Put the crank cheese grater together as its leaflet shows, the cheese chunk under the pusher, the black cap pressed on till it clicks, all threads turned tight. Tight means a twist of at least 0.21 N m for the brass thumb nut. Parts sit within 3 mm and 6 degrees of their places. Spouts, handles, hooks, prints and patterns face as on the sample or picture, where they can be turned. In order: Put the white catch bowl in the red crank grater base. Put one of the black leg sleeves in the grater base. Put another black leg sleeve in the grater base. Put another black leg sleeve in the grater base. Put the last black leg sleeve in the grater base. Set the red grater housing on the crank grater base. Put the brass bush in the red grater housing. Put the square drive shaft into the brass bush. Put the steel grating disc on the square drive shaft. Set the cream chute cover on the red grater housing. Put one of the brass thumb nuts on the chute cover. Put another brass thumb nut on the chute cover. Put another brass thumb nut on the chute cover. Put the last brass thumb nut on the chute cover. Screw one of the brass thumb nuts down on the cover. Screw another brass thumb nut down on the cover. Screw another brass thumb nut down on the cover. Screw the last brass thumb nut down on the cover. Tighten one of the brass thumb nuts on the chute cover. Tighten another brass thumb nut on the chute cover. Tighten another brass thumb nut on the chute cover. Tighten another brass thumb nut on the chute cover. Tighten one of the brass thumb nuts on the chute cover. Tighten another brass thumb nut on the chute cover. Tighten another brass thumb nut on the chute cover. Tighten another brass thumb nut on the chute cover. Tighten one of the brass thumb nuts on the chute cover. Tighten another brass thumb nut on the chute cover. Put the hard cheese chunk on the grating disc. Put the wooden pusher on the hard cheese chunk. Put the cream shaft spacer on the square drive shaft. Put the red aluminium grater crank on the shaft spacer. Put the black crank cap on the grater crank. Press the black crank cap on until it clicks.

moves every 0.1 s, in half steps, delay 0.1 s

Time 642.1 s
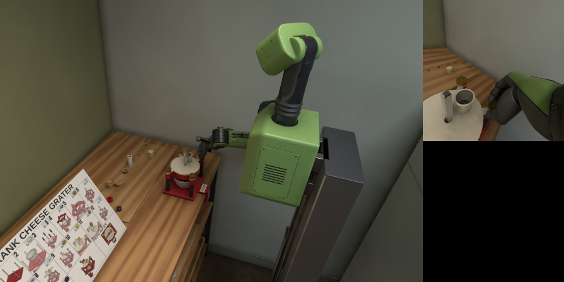C534 R505709534473596503499497600022t514526624i524560624m506566625r490543556e593670516

Rt500498500i500503500m500504500
Rt500493500i500509500m500508500r500499502
Rt501492500i500513500r500498506
Rt501495500i499511501r500497507
Ri499505501r500498506
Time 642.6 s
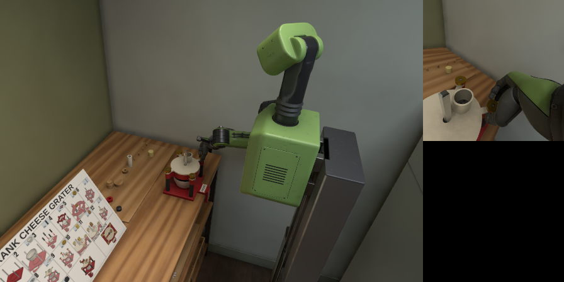C534 R506710534473596503499497600039t515519624i524573625m506574625r490541560e593670516

Rr500499504
Ri500499500r500500503
hold
hold
R497500501500498488500t500503500i500499500m500499500
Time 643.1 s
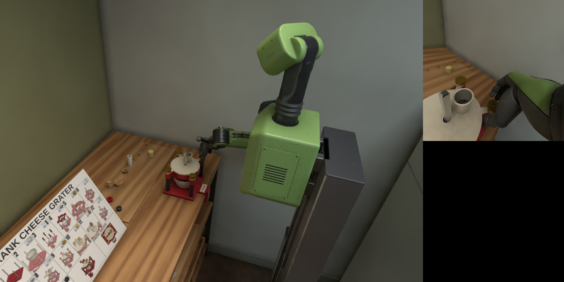C534 R506710534473596503499497600042t515518624i524575625m506575625r490540566e593670516

R496498500500494477500t501510499i500495499m500496499r500500498
R492498498502488473500t500503500i500498500m500499500r500501500
R494500499501482475500t501509498i500495499m500495499r500500499
R496500500502478478500t499496501i500501501m500500501r500500501
R498500499503476480500m500501501
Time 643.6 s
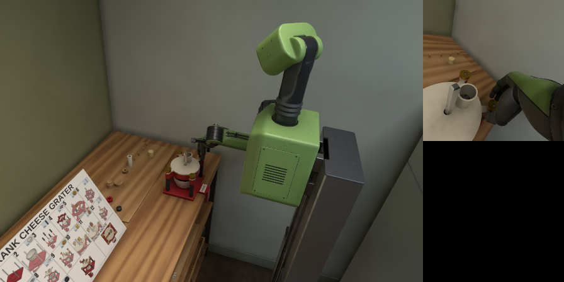C534 R505710534494600503486497599030t516526623i524570625m506571625r490540565e585676512

R498500499503476483500r500500501
R497500498505474484500t500498500i500501500m500501500
R497500498505474484500
R497500498504474486500
R497500498506474487500
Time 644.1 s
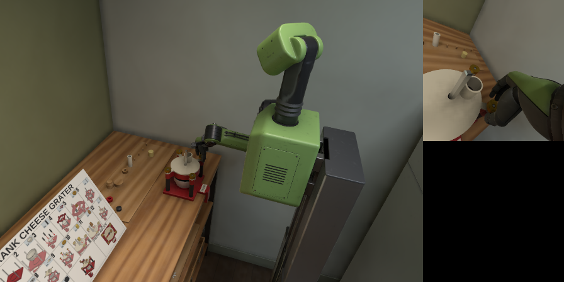C534 R505710534508600506465497594037t515521624i524573626m506573625r490540566e584677512

R499500497507472488500
R499500497506472490500
R499500497506472490500
R498500496506472490500
R499502497506474490500
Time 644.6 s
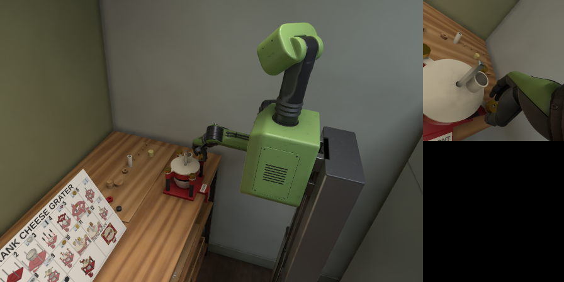C534 R505710534515598515442496581037t515521624i524573626m506573625r490540566e585676512

R499500497503484495500
hold
R500500500500500500500
hold
Rt500504500i500495500m500496500
Rt500505500i500494500m500495500
Rt500505500i500494500m500495500
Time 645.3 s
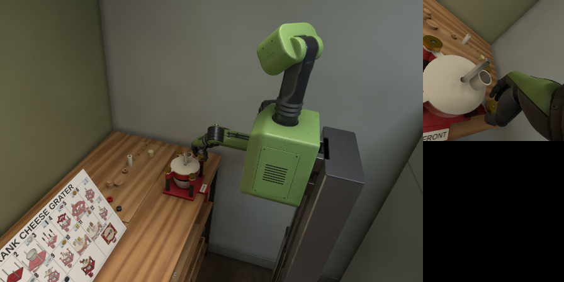C534 R505710534517597519434497575033t515523624i524570626m506571625r490540566e587675513

Rt500504500i500494500m500495500
Rt500499500i500494500m500495500
Ri500494500m500495500
R500500500500502500500t500502499i500498499m500499499
R501500498496512502500t501514497i499494498m500494498r500500499
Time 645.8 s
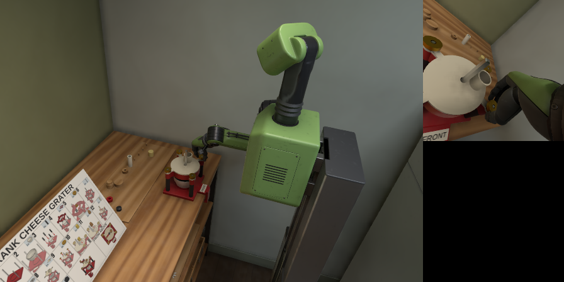C534 R505710534517597519434497575025t515524624i524563626m506565626r490540566e586675513

R503500499493522507500t502526493i498489496m499489495r500500497
R502500501494526510500t502524493i498488496
R501498503493528512500t504522493m499488495r500500497
R501498503493528512500t506525491i497487495m500486494r500500497
R502498504494528513500t507528490i497486495m500485494
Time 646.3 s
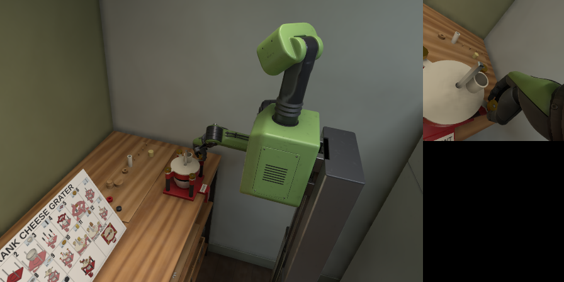C534 R505710534513598512449497586021t512527624i524562625m506565625r490540563e585676512

R502498504494528513500t509529489r500500497
R503498502494528513500m499485494
R503498502496526514500r500501497
R503498502496526514500
R506498501495526516500
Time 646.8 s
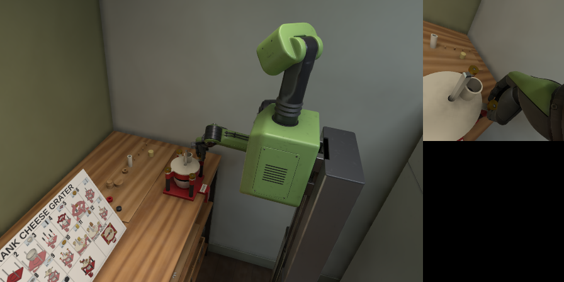C534 R505710534503600505472496596019t515529624i524560625m506565625r490541559e584677512

R508498502496526518500t504527490m499484493r500501498
R509498501497522520500
R509500501498520522500
R511500502499516525500
R512500500498512527500
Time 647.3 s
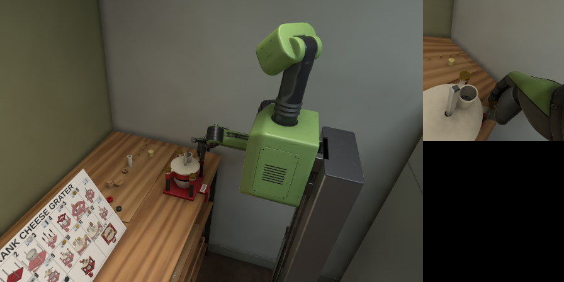C534 R504710534483599503495497600018t514529624i523558625m506565625r490542556e589673514

R510500499498506518500
hold
hold
Rt505522493i498492497m500488495r500501500
Rt502508498i499497499m500496498
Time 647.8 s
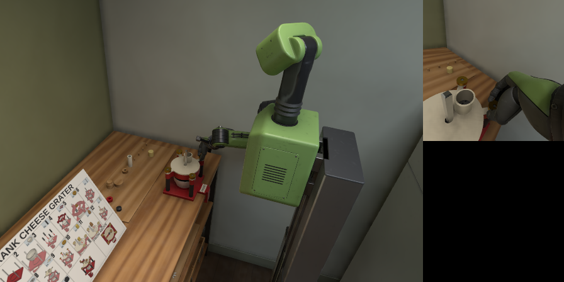C534 R505710534473596503499497600019t514528624i523559625m507565625r490543556e593670515

Rt500499500i500501500m500501500r500499500
Rt500498500i500502500m499502500r500499500
Rt500497500i500503500m499503500
Rt500497500i500503500m500504500
Rt501492500i500513500m500508500r500499504
R500500500t501494500i500514499m500506500r500499507
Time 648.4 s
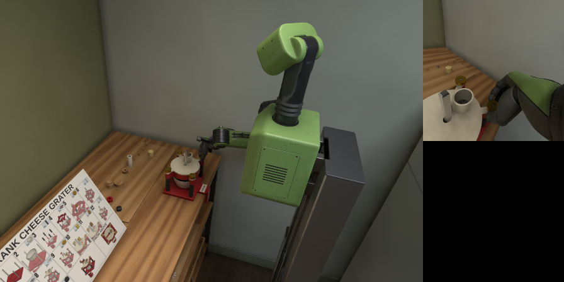C534 R506710534473596503499497600031t514523624i524566625m506571625r490542557e593670515

Ri500510500r500499508
Ri500502500r500499506
hold
hold
R500488500500504500500r500500501
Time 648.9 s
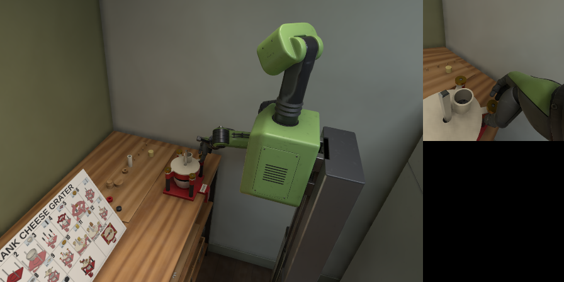C534 R506710534474596503499497600041t514519624i524575625m506575625r490540565e593670515

R498476499502508501500
R493464503504506498500
R486460508505502491500
R477470514507494485500
R469482521507484481500
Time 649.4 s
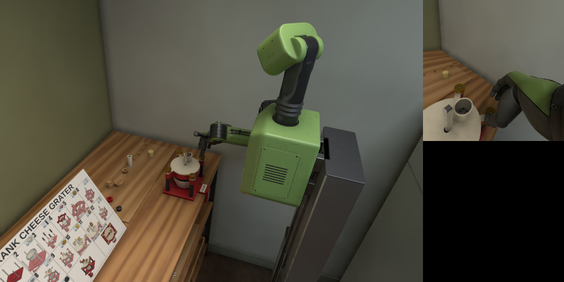C534 R503702536479597507501493600042t514518624i524575625m506575625r490540566e586672516

R464486525506476478500
R464486525506474478500
R465484523506476478500
R464482520505476477500
R464480520505474477500
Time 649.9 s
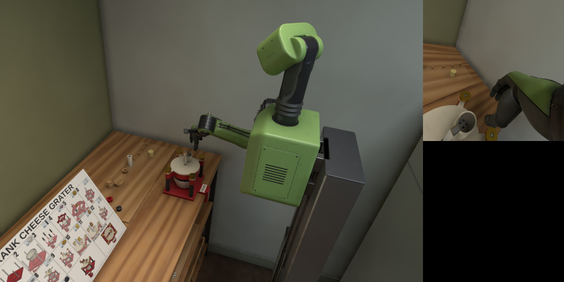C534 R494698542498599510477490597041t514518624i524575625m506575625r490540566e572676516

R464480520505474480500
R467478520505474480500
R469478516503476480500
R471480513502478482500
R477482511502482485500
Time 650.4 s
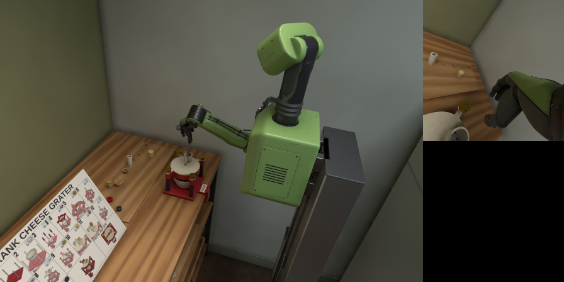C534 R487693547512598514456493590041t514518624i524575625m506575625r490540566e561677516

R483484508502486489500
R488488504501490494500
R493494503502494497500
hold
R500500500500500500500
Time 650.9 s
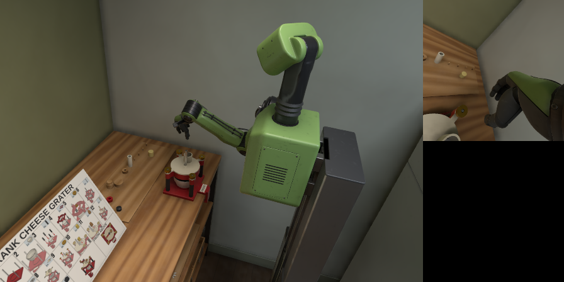C534 R483690549518597517447495585041t514518624i524575625m506575625r490540566e554676517

hold
B500500501
B500500510
B500500523
B500500530
R497500498 B500500523
R500500500
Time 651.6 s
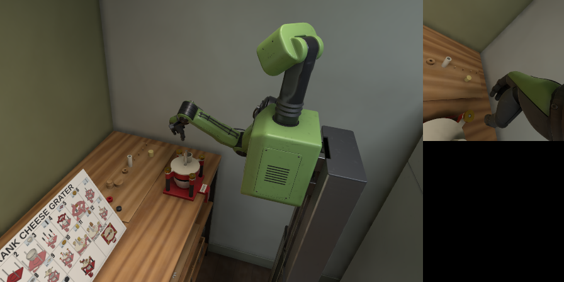C534 R475690543517597518442495581041t514518624i524575625m506575625r490540566e547677515

hold
hold
hold
hold
hold
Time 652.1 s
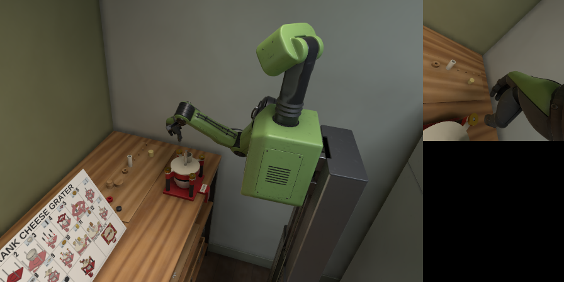C534 R474690543517597518441495581041t514518624i524575625m506575625r490540566e547676516

R505516496501496498500
R511532495501492498500
R517546493501490498500
R519554491500488497500
R512550494500490497500
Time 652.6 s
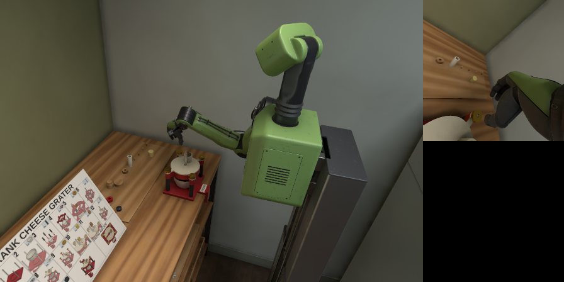C534 R477697542517596520437495577041t514518624i524575625m506575625r490540566e555678514

R503538495498492499500
R500522497
R500508500
hold
hold
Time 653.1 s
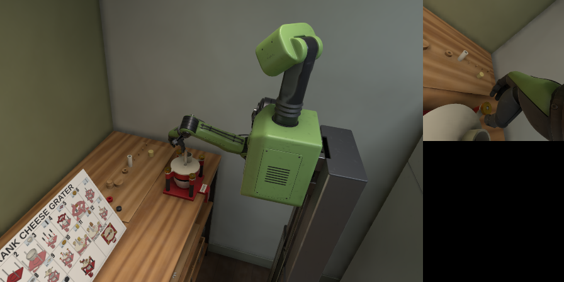C534 R478704541517596520433497574041t514518624i524575625m506575625r490540566e557680513

hold
hold
R500512500500498500500t501502500i500498500m500498500
R501524498500496500500t501506500m500497500r500500499
R501528498499496502500t500502500m500498500r500501500
R501520498499496502500t500507499i500497500m500497499r500500499
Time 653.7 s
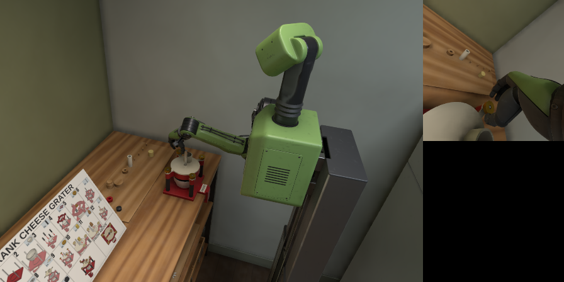C534 R478708541516597520431497573036t515522624i524573625m506573625r490540565e559680512

R501512498t500499500i500499500m501500500r500500501
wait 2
Rt500497501i500501500m500501500
Rt500496501
hold
Rt500503500i500496500m500495500
hold
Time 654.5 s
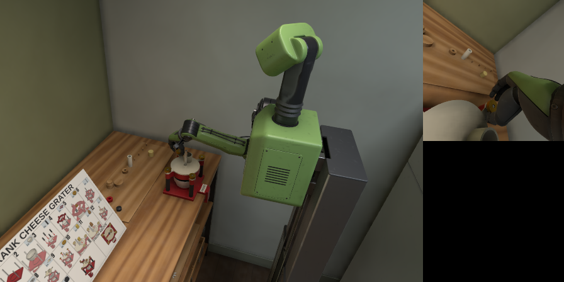C534 R478710541516597520431497572035t515523624i524573625m507573625r490540566e560680511

Rt500504500i500496500
Rt500504500i500496500m500495500
Ri500496500
Rt501499500i500496500m499500500
R502500501499506502500i500496500m500501500
